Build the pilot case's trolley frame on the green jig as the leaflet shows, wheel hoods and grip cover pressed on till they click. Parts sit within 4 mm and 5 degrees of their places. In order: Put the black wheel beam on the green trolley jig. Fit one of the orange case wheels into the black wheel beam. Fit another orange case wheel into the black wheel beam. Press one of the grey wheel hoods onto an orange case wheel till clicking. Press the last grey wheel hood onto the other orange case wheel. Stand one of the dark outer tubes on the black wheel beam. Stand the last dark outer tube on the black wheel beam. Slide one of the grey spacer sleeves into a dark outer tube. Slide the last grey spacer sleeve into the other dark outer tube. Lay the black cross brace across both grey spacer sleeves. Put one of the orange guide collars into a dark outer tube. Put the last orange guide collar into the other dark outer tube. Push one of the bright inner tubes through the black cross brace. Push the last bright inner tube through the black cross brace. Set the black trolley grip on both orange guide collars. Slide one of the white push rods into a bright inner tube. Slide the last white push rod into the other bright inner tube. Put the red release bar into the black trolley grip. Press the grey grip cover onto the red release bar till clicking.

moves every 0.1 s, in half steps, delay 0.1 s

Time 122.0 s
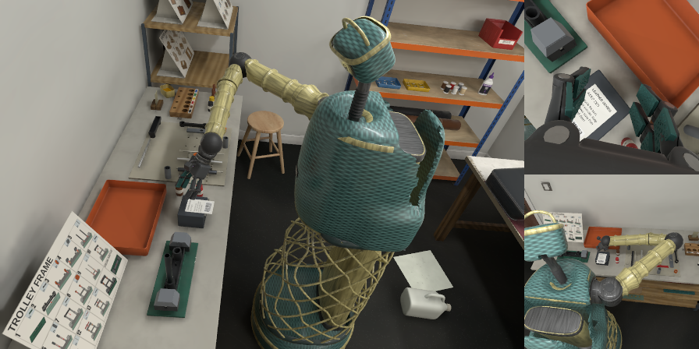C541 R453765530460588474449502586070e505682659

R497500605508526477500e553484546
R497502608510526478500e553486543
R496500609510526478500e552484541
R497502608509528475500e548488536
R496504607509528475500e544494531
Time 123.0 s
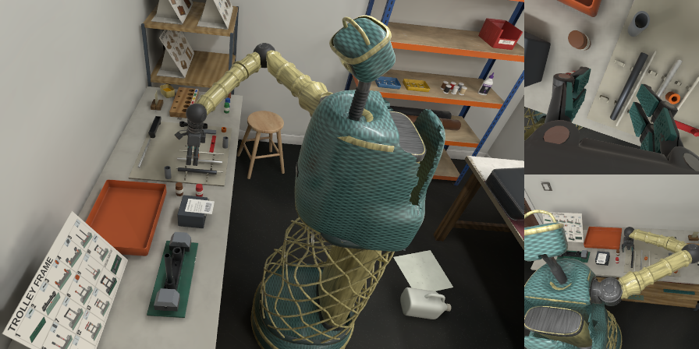C541 R452769587495600498496502600070e530680677

R500548540505510492500e498516499
R499538516
R501520503501500498500
hold
hold
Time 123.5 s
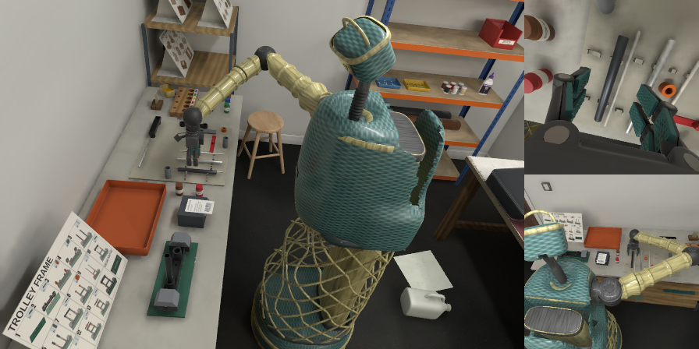C541 R452779594501600500503500600070e530682677

hold
R499518497501500503471
R499538497
R499556497
R499560497500502500500
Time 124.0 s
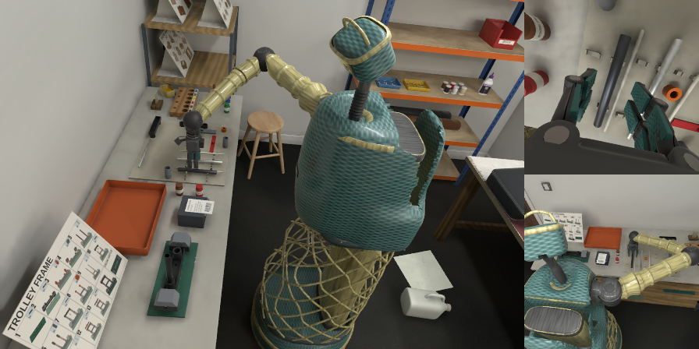C541 R451786594500600501502499600040e528684676

R501552498
R500536500
R503522499
R501512498
hold
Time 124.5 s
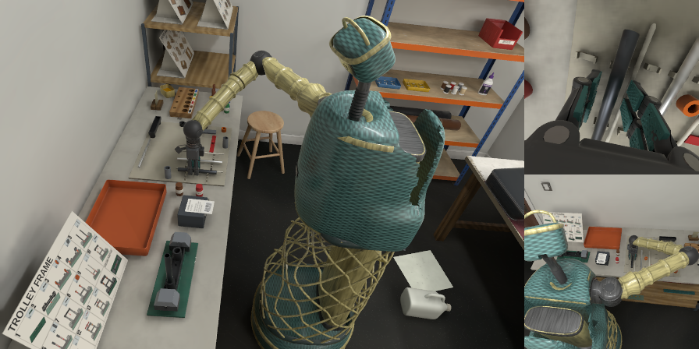C541 R452795594500600501503499600041e526687675

hold
R500498500500500500468
hold
hold
hold
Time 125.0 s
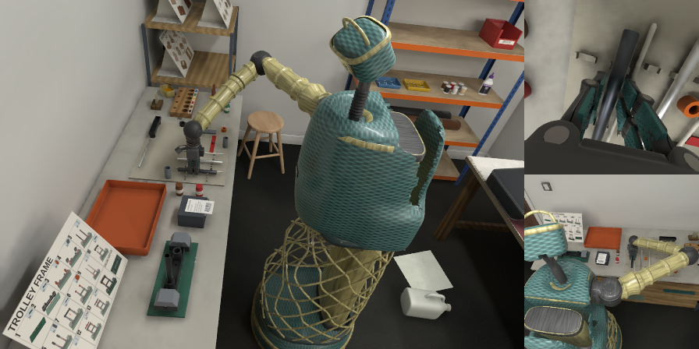C541 R451795594500600501503499600019e526687675

hold
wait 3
R501478498
R501454498
R501426491501500503500e520482513
R501410479500498507500e518478509
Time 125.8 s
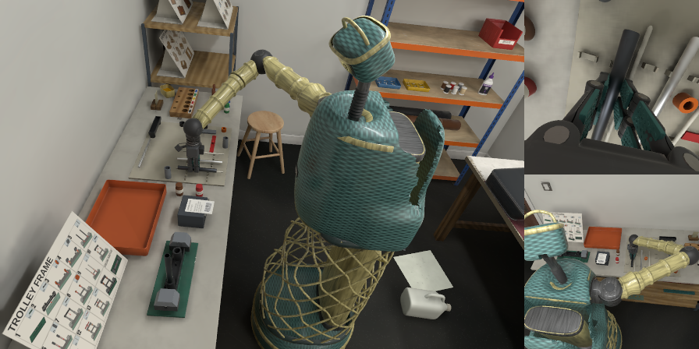C541 R451789594500600501503499600018e528685676

R500408460499496513500
R501416436499494521500
R502428416499494528500
R504442405497492531500
R503452400497492534500e469494482
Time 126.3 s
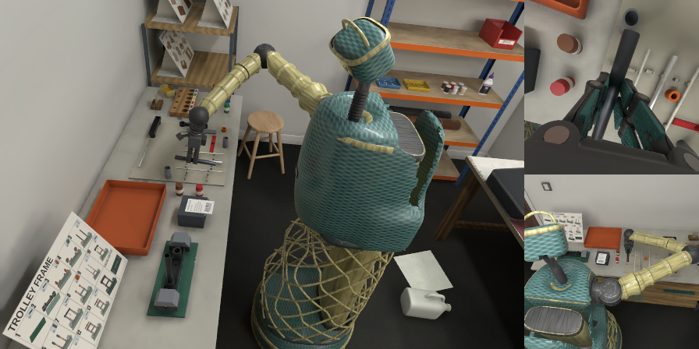C541 R452768581484599500500500600018e528679676

R502458397496492536500
R502466394496490536500
R504472393498490537500
R504472393497492538500e436514452
R503472392495492537500
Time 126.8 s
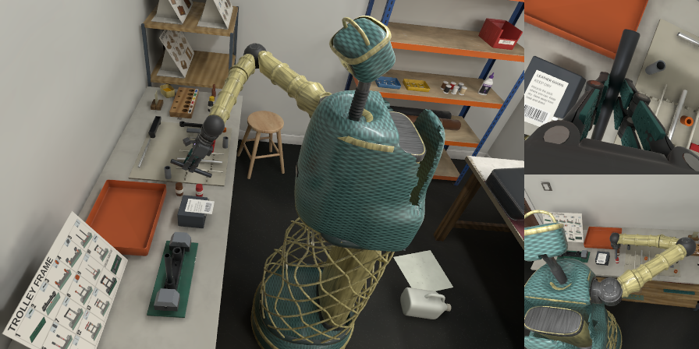C541 R452757550450586495490501600018e512678665

R503472392495490537500
R503474392495490537500
R504474393495492537500
R504474393492492538500
R504472391491490537500e432542413
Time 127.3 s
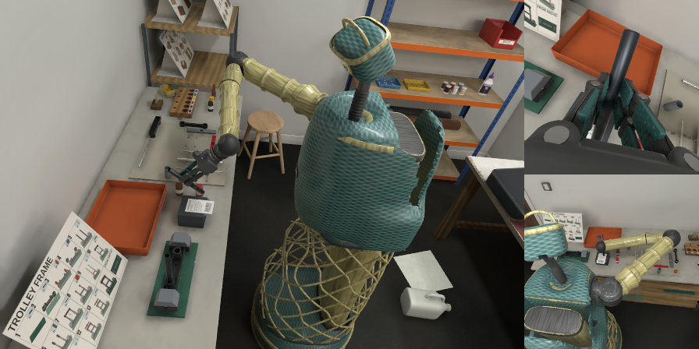C541 R453749521424564486482500598018e491683644

R503472392489490536500e436544411
R503474395489492536500
R504474393490492538500
R503478392491492537500
R503486392491490537500
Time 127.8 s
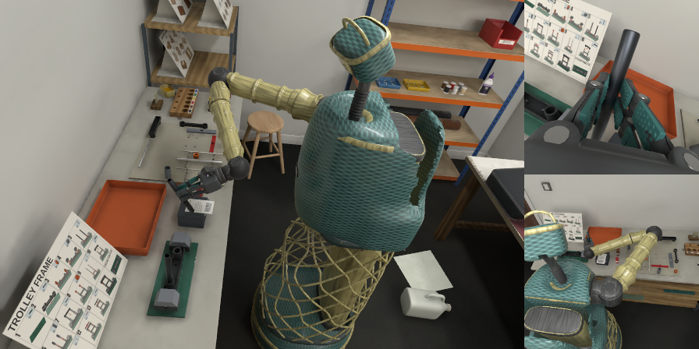C541 R454742492409534474473503596019e475693617

R504500393491490537500
R506516399492492535500
R504542417493494529500
R501562439496494521500
R501562469497496512500e497538457
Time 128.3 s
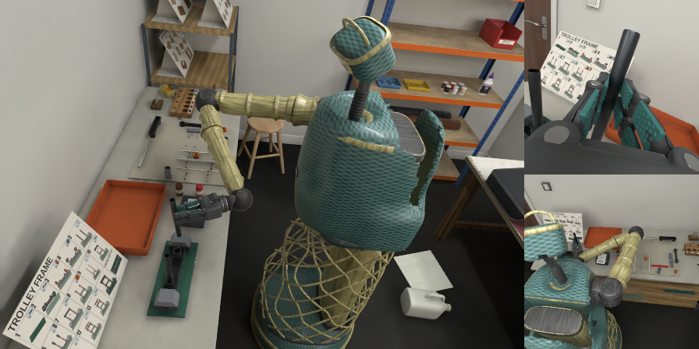C541 R455746466406503466466501594019e468707591

R501546491e500524481
R500524500
hold
hold
hold
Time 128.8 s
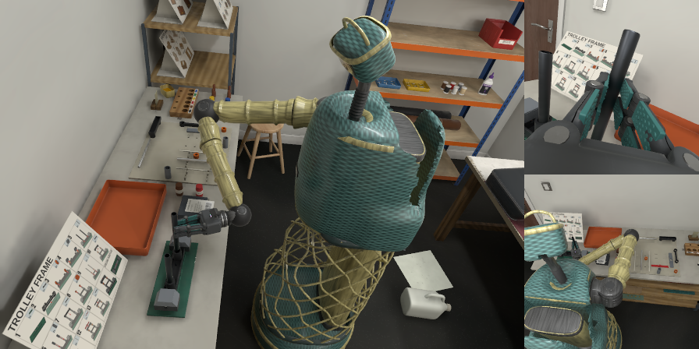C541 R455754463406500465465501594019e468710589

hold
R501508503
R500514504502500501500
R499514502
R500514500
R501514498
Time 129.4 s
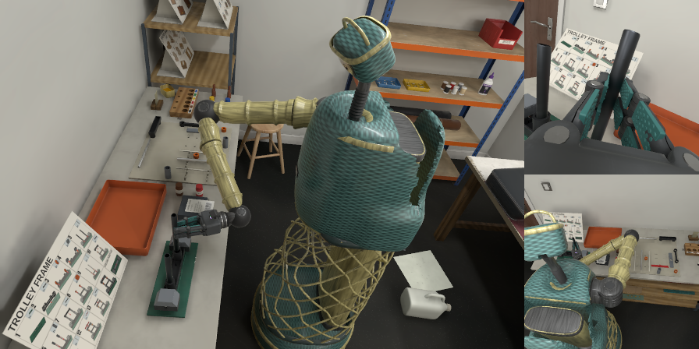C541 R455757464406500465465500594019e469711589

R500514500
R500516500
R500520500
R500524500
R500526500
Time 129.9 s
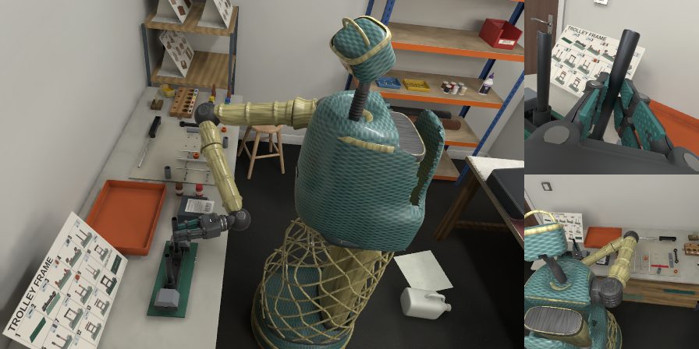C541 R455762464406500465465500594019e469715588

R502528501
R502528501
R500524500
R500516500
R500508500
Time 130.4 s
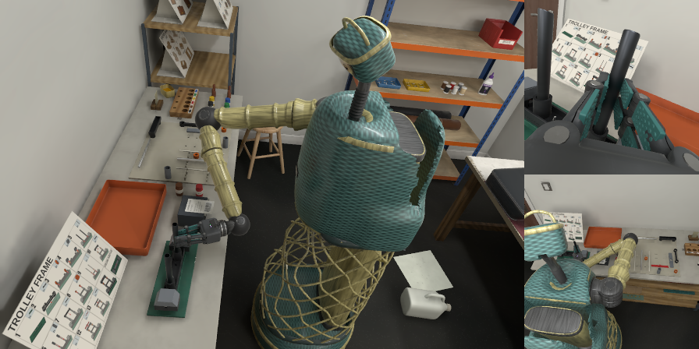C541 R455769464406499465465500594019e470719587

hold
hold
R500500500
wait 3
R500500500500500500518
hold
hold
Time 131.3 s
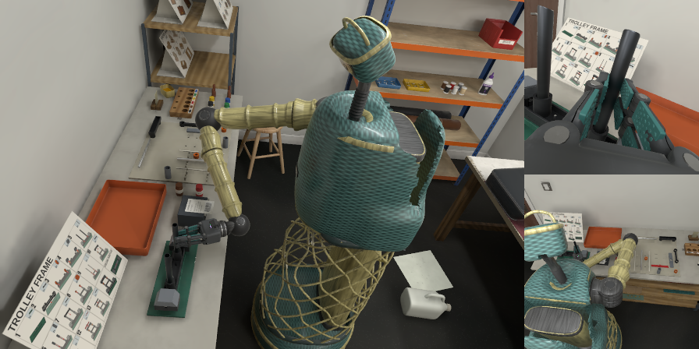C541 R455769464406499465465500594034e470719587

hold
R504500500500500500506
R517500506
R530500512500500500510
R538500515
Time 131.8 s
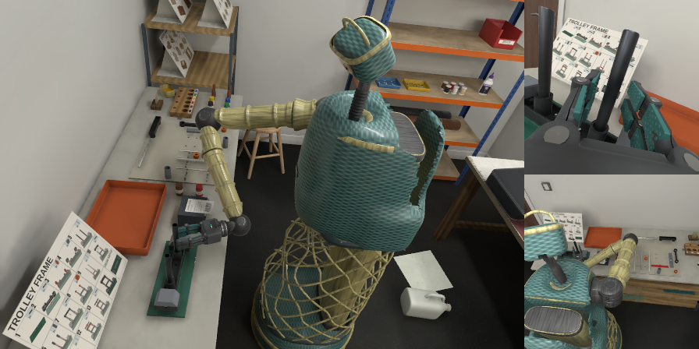C541 R458769465406500465465500594046e471720588

R541500514500500500504
R533502512
R520500506
hold
R503500499
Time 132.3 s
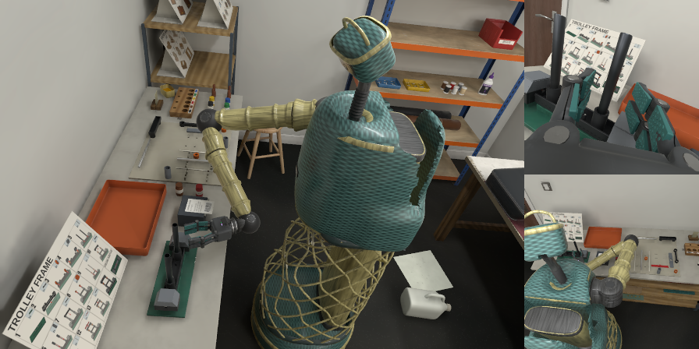C541 R466769468406500465465500594057e471722589

R500500500
hold
R500492500
R500472500
R499446502501500498500
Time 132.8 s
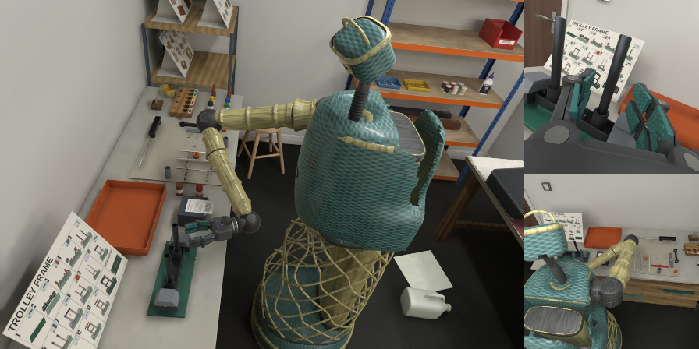C541 R466766468406500465465500594057e471721589

R497420508502500497500
R491406521504500493503e493430536
R483406541507500485500e499412564
R474420562510500478500
R469444582511500472500
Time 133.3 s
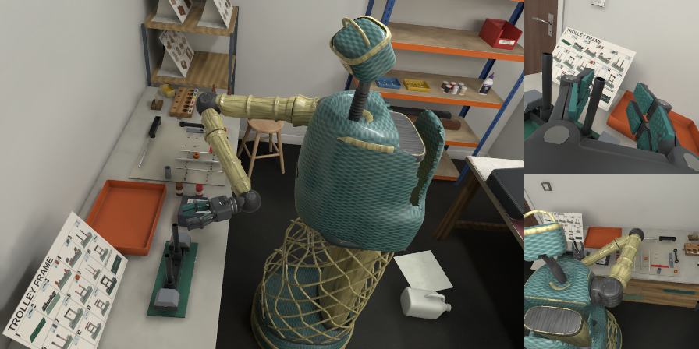C541 R462744477407512465465499594060e471701603

R464470593512498467504
R462492597514498464500
R462508597514498464500
R462520597514498464500
R462526599517500463505
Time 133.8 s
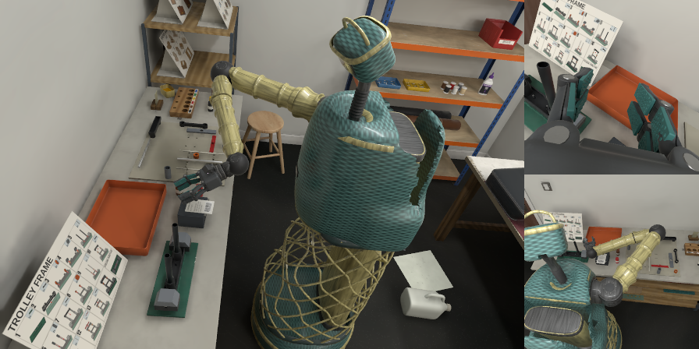C541 R452743503417545468463499593064e486682636

R463528598517500463500
R463530595514498464500
R462530597514498464500
R462528599515500462500
R462528599517500463500
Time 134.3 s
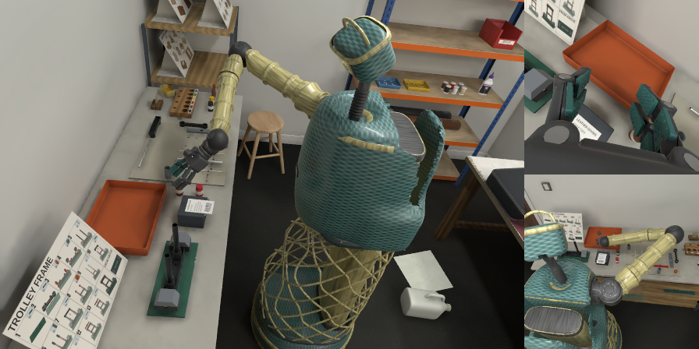C541 R443750527435571474462499593069e500670653

R462528597517500463500e536454525
R462528597517500463500e527464517
R462530599517498463500e517470506
R462532599517498463500e507478500
R463532598517500463500e499492497
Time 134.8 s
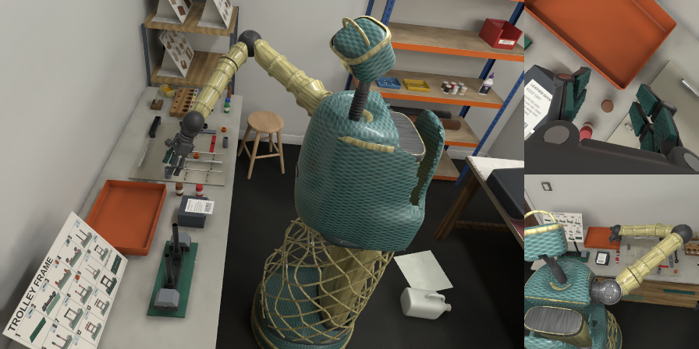C541 R431759557466593486461499592069e510658659

R463534598517500463500e489502491
R464542596518500464500e479512484
R467546588517500466500
R473548571515500474500
R486542544511500483500
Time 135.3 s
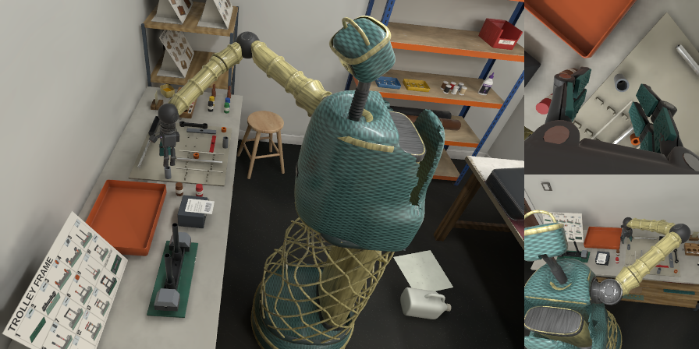C541 R422770581496600498460500592069e506661656

R495532518
R500516504
hold
hold
hold
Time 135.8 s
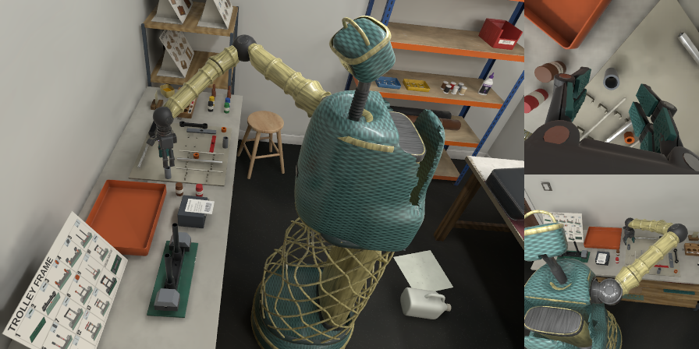C541 R422774584499600501460499592069e504663655

R500514500501500498481
R500530500
R501542498499500497500
R501546498
R501536498
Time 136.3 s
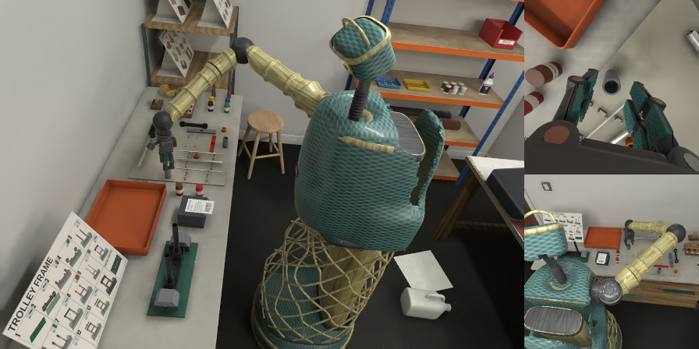C541 R422782584501600501460500592050e501667653

R500522500
R501514498
R501508498
R501504498
hold
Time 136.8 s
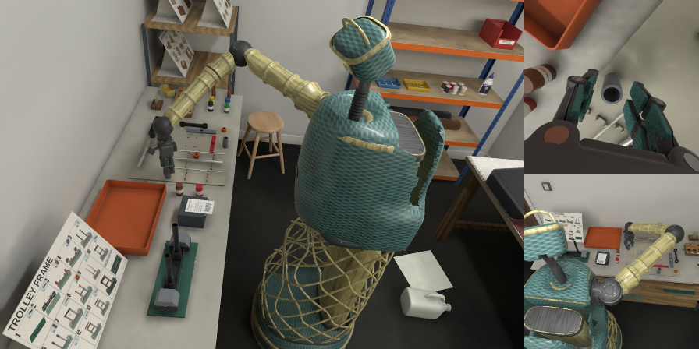C541 R421786584501600501460500592050e500669652

R500498500500500500467
R500498500
hold
hold
hold
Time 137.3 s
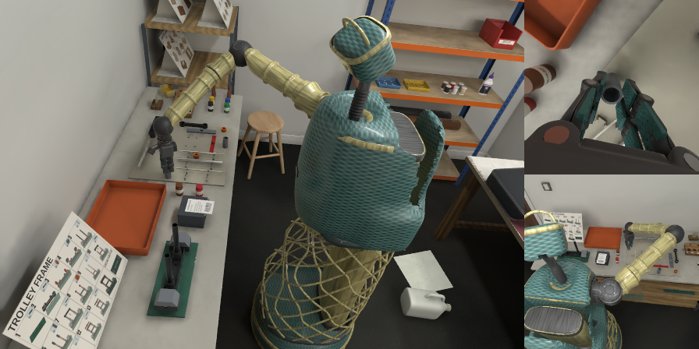C541 R421786584501600501460500592026e500669652

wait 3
R501480498
R501456498
R502430494
R503414485500496500500
R507408464500490500500
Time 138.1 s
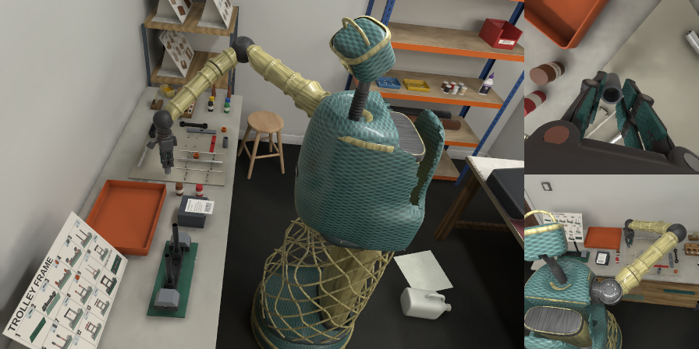C541 R422773582500600500459500591026e504662654

R511412443501482498500e499462487
R513424425501478498500e486468474
R516436415501474498500e480468468
R518446409500472500500e476472463
R518452405500470500500
